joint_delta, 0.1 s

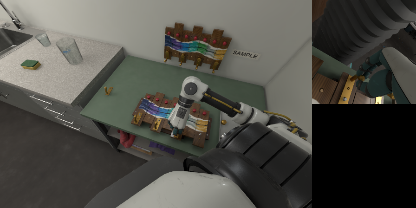R joints -12 54 127 92 -98 -89, 237 -277 92, 3 4 -100, -56 83 2, 7, tips 16 34 124, 24 56 126, 7 57 125, -10 43 55, -22 41 51. Torso joints 441. Base. Head -31 54. Camera 53 -44 685, 50 -30 -81, -52 -85 0

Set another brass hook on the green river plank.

R498497500496499499493t502510497i498495498m500496498r500500500l501499501 B500500500
